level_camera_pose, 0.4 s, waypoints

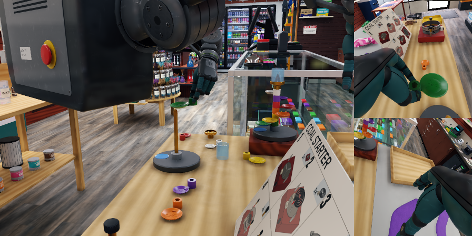R 371 97 659, 0 100 0, 70 0 71, 96, tips 15 -12 123, 21 106 124, 4 106 125, -13 107 122. L 48 192 994, -39 92 -8, -19 0 98, 10, tips 15 -30 124, 15 -64 125, 7 -45 63, -11 -43 56. Base. Camera 437, -1 25 97, 100 2 0
R593524415500600500570500571096t500500500i500500500m500500500r500500500 L512548499461592492481500598010t500500500i500500500m500500500r500500500 B500500500

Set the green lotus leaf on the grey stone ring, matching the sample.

L498552512461591513531500595000t501489497i502511496m500501501
